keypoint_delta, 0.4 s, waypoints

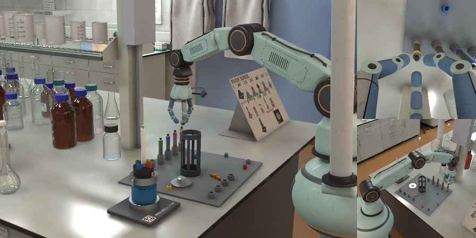R 16 508 1782, 1 100 -1, -74 0 -67, 25, tips 0 -20 147, 18 10 146, -18 10 147. Base. Camera 1446, 0 27 96, 100 -1 0

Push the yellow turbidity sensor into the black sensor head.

R499535500t500500500i500500500m500500500 B500500500
